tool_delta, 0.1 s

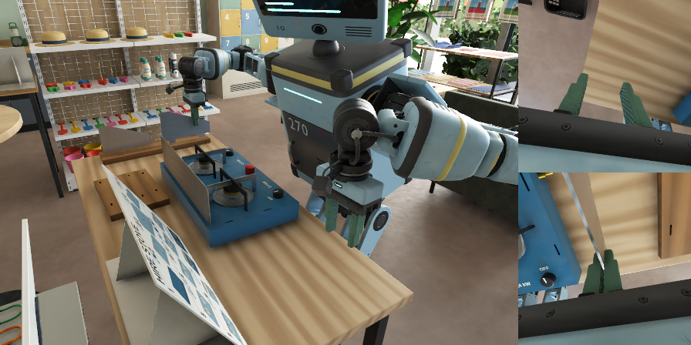R -244 459 1306, -1 100 1, -50 -1 87, 2. L 153 398 531, 1 100 -1, -57 1 82, 46. Base. Camera 614, 0 46 89, 100 0 0

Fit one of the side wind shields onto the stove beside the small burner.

R507453500501501501498 L500500500
